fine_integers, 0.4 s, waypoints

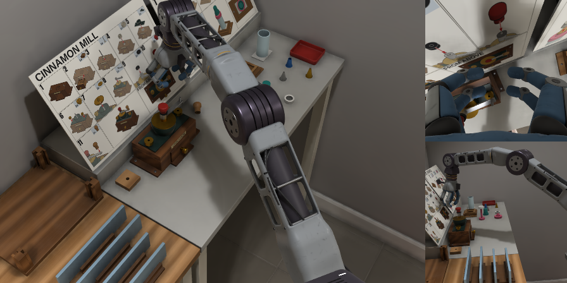R 987 -364 149, 18 -4 -98, -36 -93 -2, 36, tips 18 -26 131, 18 26 130, -18 25 130, -18 -26 131. Camera 252 534 1194, 36 -55 -75, -83 -55 1
98694,-36358,14915,30647,-5724,2918,3596,1841,-2620,13055,1843,2576,13047,-1842,2531,13047,-1842,-2596,13080

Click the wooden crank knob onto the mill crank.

95481,-41154,7591,30339,-8209,580,3663,1841,-2616,13099,1842,2639,13038,-1842,2561,13037,-1842,-2640,13072
